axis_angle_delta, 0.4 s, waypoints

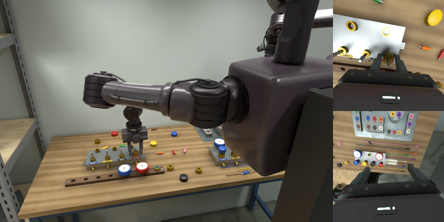R 405 -314 344, 0 0 -100, 0 -100 0, 110. L 495 310 53, 0 0 -100, -10 -99 0, 39. Base. Camera -369 511 673, 84 -34 -42, -38 -93 1

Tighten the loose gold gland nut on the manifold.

right position: 0.0 0.0 0.0; rotation: -0.17 -0.98 -0.03 0.1
left position: 0.0 0.0 0.0; rotation: 0.00 0.00 1.00 52.1
base: 0.0 0.0 0.0
